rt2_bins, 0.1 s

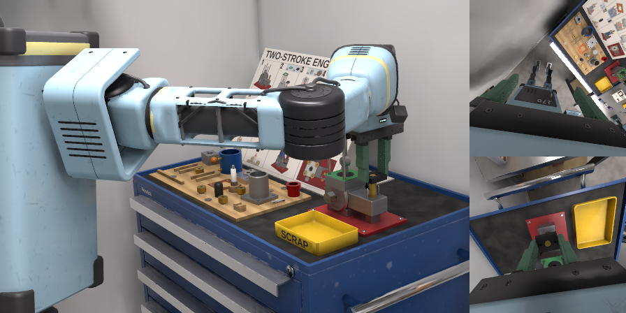R 319 -610 107, 0 1 -100, -83 56 0, 40. L 361 -10 478, 0 0 -100, 0 -100 0, 110. Base. Camera -997 -889 558, 88 37 -29, 37 -93 -6

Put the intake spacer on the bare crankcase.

0 128 128 125 128 128 128 192 128 128 128 128 128 128 0 128 128 128
